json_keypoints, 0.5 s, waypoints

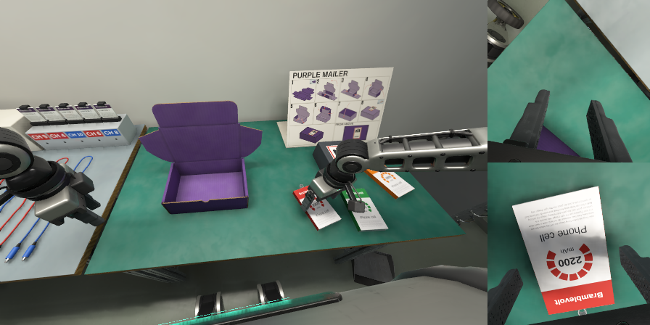R 320 -287 42, -1 0 -100, -24 97 0, 102. L 332 315 142, 0 1 -100, 87 50 0, 40. Base. Head -9 50. Camera 116 -12 521, 64 -10 -77, -15 -99 0
{"right": {"points": [321.3, -286.7, 162.0, 335.0, -346.1, 42.0, 305.9, -227.8, 42.0]}, "left": {"points": [331.8, 314.4, 261.8, 358.0, 330.4, 142.0, 305.7, 300.3, 141.7]}, "base": [0.0, 0.0, 0.000], "head": [-0.155, 0.871]}

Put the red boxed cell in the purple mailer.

{"right": {"points": [321.1, -287.6, 136.7, 333.9, -347.1, 16.6, 306.6, -228.4, 16.7]}, "left": {"points": [331.7, 314.6, 261.7, 357.9, 330.6, 141.8, 305.6, 300.5, 141.5]}, "base": [0.0, -0.2, -0.001], "head": [-0.152, 0.870]}
